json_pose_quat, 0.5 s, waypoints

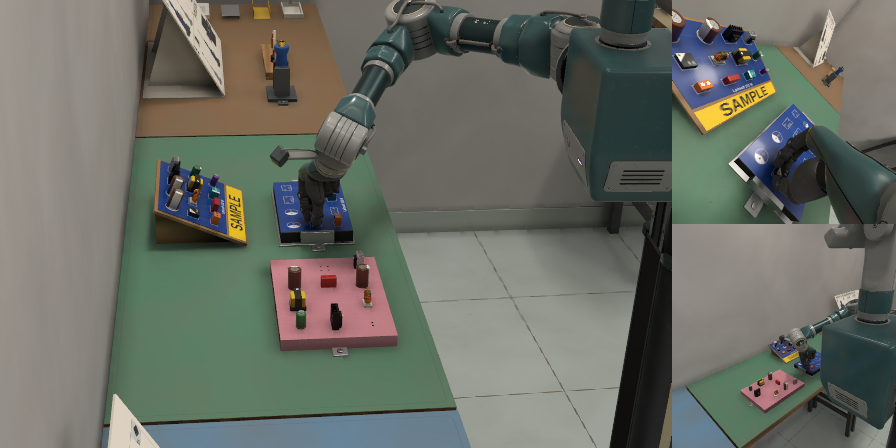R 491 -241 44, -2 -2 -100, 26 -96 1, 10, tips 15 35 124, 24 57 125, 6 62 125, -10 43 56, -22 42 51. Base. Camera 575 1558 954, -6 -89 -46, -100 6 3
{"arm": {"position": [0.491, -0.241, 0.044], "rotation": [0.007, 0.991, 0.133, -0.012], "gripper": 0.010, "thumb": [0.015, 0.035, 0.124], "index": [0.024, 0.057, 0.125], "middle": [0.006, 0.062, 0.125], "ring": [-0.010, 0.043, 0.056], "little": [-0.022, 0.042, 0.051]}, "base": [0.000, 0.000, 0.000]}

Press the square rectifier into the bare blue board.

{"arm": {"position": [0.490, -0.241, 0.034], "rotation": [0.006, 0.991, 0.132, -0.013], "gripper": 0.000, "thumb": [0.015, 0.054, 0.117], "index": [0.023, 0.052, 0.123], "middle": [0.005, 0.048, 0.118]}}
